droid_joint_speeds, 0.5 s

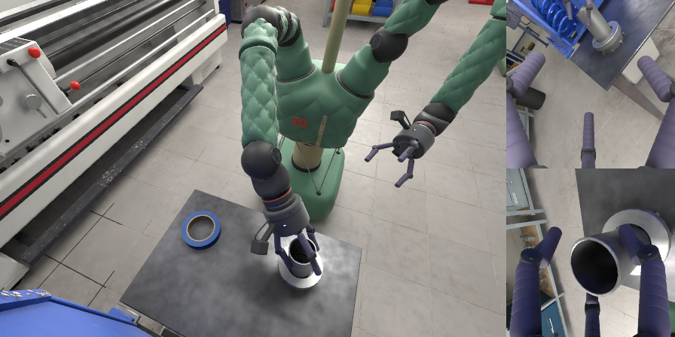R joints -13 70 -5 55 19 37 158, 777 119 136, 34 57 -74, 40 -81 -44, 70. L joints 38 2 39 120 113 62 -16, 489 250 175, 88 -43 -20, -47 -84 -26, 102. Torso joints 8. Camera 976 88 661, -58 -26 -77, -38 92 -2

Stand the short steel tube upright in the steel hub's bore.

[0.02, 0.10, -0.03, -0.15, 0.01, 0.14, -0.17, 0.46, 0.00, 0.00, 0.00, 0.00, 0.00, 0.00, 0.00, 0.00, 0.000]
